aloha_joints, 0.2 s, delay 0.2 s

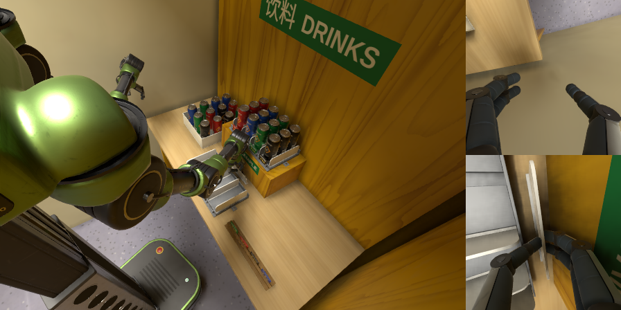R joints -15 32 45 10 -92 31, 633 -79 55, 35 -10 -93, 89 -26 37, 0, tips 0 -9 144, 12 6 146, -12 6 146. L joints 34 26 79 -41 -103 -73, 515 601 212, 19 18 -97, -82 58 -5, 72, tips 0 45 146, 12 -44 146, -12 -44 147. Torso joints 813. Base. Camera 45 -471 1010, 52 38 -77, 65 -76 6
[0.588, 0.450, 1.374, -0.707, -1.799, -1.276, 0.57, 0.000, 0.045, 0.146, 0.012, -0.044, 0.146, -0.012, -0.044, 0.147, -0.264, 0.551, 0.789, 0.172, -1.613, 0.532, 0.00, 0.000, -0.009, 0.144, 0.012, 0.006, 0.146, -0.012, 0.006, 0.146, 0.813, 0.000, 0.000, 0.000]

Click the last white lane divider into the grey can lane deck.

[0.588, 0.450, 1.375, -0.707, -1.799, -1.276, 0.58, 0.000, 0.045, 0.146, 0.012, -0.044, 0.146, -0.012, -0.044, 0.146, -0.264, 0.539, 0.832, 0.172, -1.642, 0.538, 0.00, 0.000, 0.028, 0.116, 0.012, -0.023, 0.127, -0.012, -0.025, 0.126, 0.813, 0.000, 0.000, 0.000]
